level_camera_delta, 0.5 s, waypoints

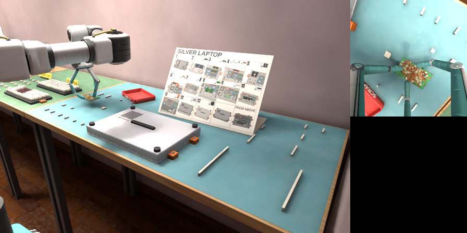R -400 384 1142, 9 99 -7, -79 12 60, 47, tips 0 -25 182, 30 13 184, -30 13 184. Base. Camera 418, 0 39 92, 100 1 0

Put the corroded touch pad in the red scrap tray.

R685479577500533500485t500500500i487497496m513497496 B500500500
